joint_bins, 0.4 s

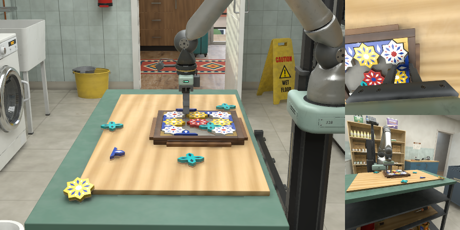R joints 75 33 -16 111 14 38 -9, 63 -477 56, 0 1 -100, -100 1 0, 34. Torso joints 510. Camera 1588 -478 529, -95 -3 -31, -3 100 -1

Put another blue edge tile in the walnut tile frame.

128 129 128 128 128 128 128 115 128
